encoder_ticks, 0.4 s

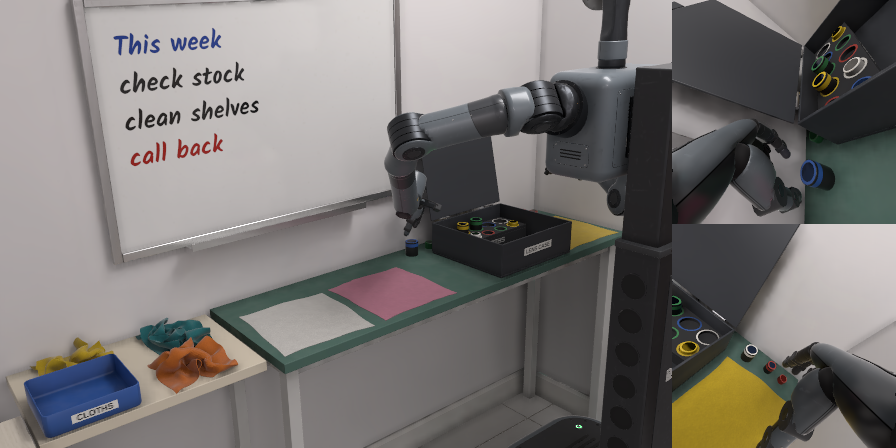R joints -2 -9 22 135 7 -96 -23, 424 -362 196, 0 0 -100, 100 0 0, 96, tips 17 -13 122, 29 106 123, 6 107 125, -18 107 121. L joints 56 67 -96 95 -26 -6 82, 582 167 96, 36 5 -93, -51 84 -16, 26, tips 16 -17 124, 26 -75 125, 6 -44 75, -13 -40 67. Torso joints 716. Base. Camera -890 1463 740, 78 -54 -30, -58 -81 -5
2028,1942,2296,3581,2127,960,1792,96,17,-13,122,29,106,123,6,107,125,-18,107,121,2683,2816,957,3132,1750,1985,2976,26,16,-17,124,26,-75,125,6,-44,75,-13,-40,67,716,0,0,2048

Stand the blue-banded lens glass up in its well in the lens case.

2028,1942,2297,3580,2127,960,1792,96,17,-13,122,29,106,124,6,107,125,-18,107,121,2647,2787,986,3100,1739,1986,2964,26,16,-17,124,26,-75,125,6,-44,75,-13,-40,66,717,0,0,2048
